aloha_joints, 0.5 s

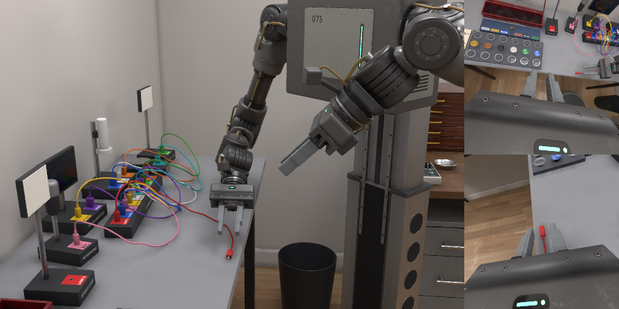R joints -1 27 -39 116 -18 -39 -153, 417 -65 59, 57 59 -58, 72 -70 0, 32. L joints 61 60 -43 120 -71 -4 -88, 538 270 343, 45 -54 -71, -77 -64 0, 20. Torso joints 861. Base. Camera 1102 866 625, -57 -76 -31, -80 60 -2
[1.070, 1.048, -0.748, 2.087, -1.235, -0.070, -1.544, 0.18, -0.011, 0.470, -0.688, 2.020, -0.310, -0.679, -2.678, 0.29, 0.861, 0.000, 0.000, 0.000]

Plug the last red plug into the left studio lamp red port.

[1.068, 1.050, -0.747, 2.087, -1.233, -0.070, -1.541, 0.18, -0.009, 0.444, -0.697, 1.984, -0.282, -0.665, -2.721, 0.19, 0.861, 0.000, 0.000, 0.000]
